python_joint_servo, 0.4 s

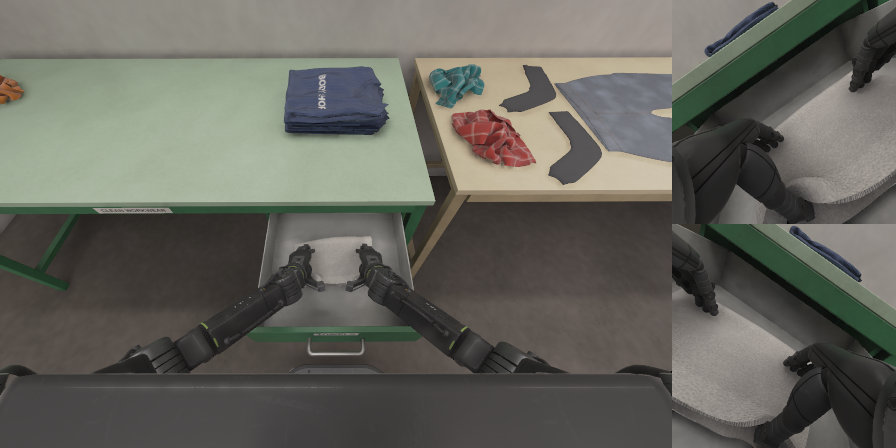R joints 9 18 -49 75 -24 -33 74, 465 -75 639, 17 17 -97, 98 0 18, 81, tips 13 -6 103, 18 87 105, 3 89 105, -10 89 103, -23 86 87. L joints 11 20 -53 76 -24 -34 78, 463 78 639, 17 -18 -97, -99 0 -17, 81, tips 13 6 103, 17 -88 104, 3 -88 105, -11 -89 102, -23 -86 87. Torso joints 755. Base. Head 0 57. Camera 122 0 1411, 54 0 -84, 0 -100 0
right.servo_j([0.158, 0.313, -0.858, 1.311, -0.427, -0.572, 1.295])
right.gripper.move(0.081)
right.move_thumb(0.013, -0.006, 0.103)
right.move_index(0.018, 0.087, 0.105)
right.move_middle(0.003, 0.089, 0.105)
right.move_ring(-0.010, 0.089, 0.103)
right.move_little(-0.023, 0.086, 0.087)
left.servo_j([0.190, 0.348, -0.925, 1.321, -0.416, -0.596, 1.363])
left.gripper.move(0.081)
left.move_thumb(0.013, 0.006, 0.103)
left.move_index(0.017, -0.088, 0.104)
left.move_middle(0.003, -0.088, 0.105)
left.move_ring(-0.011, -0.089, 0.102)
left.move_little(-0.023, -0.086, 0.087)
torso.move(0.755)
base.move(0.000, 0.000, 0.000)
head.move(0.000, 0.999)

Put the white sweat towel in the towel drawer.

right.servo_j([0.106, 0.311, -0.831, 1.368, -0.524, -0.578, 1.328])
right.gripper.move(0.073)
right.move_thumb(0.013, -0.002, 0.104)
right.move_index(0.018, 0.085, 0.105)
right.move_middle(0.003, 0.086, 0.105)
right.move_ring(-0.010, 0.086, 0.103)
right.move_little(-0.023, 0.085, 0.087)
left.servo_j([0.133, 0.356, -0.892, 1.380, -0.528, -0.595, 1.408])
left.gripper.move(0.076)
left.move_thumb(0.013, 0.003, 0.104)
left.move_index(0.017, -0.085, 0.105)
left.move_middle(0.003, -0.085, 0.105)
left.move_ring(-0.011, -0.086, 0.102)
left.move_little(-0.023, -0.085, 0.088)
